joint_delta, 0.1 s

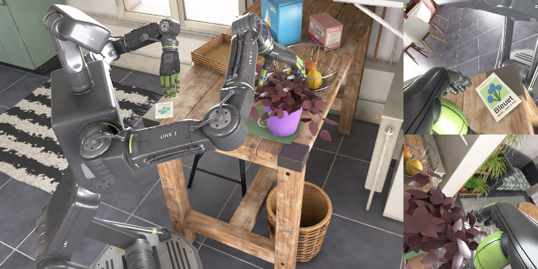R joints 103 22 -74 80 67 -92 54, 585 -78 273, 0 0 -100, 100 0 0, 96, tips 15 -12 123, 21 106 124, 4 106 125, -13 107 122, -28 104 102. L joints 25 70 -12 116 116 -102 -71, 301 302 87, 0 0 -100, 39 92 1, 88, tips 15 5 124, 21 -98 125, 4 -98 126, -12 -99 122, -28 -99 105. Torso joints 410. Camera 140 -993 949, 15 74 -66, 95 -28 -10

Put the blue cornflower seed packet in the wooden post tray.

L554495430499509473440501t500499500i500500500m500500500r500500500l500500500
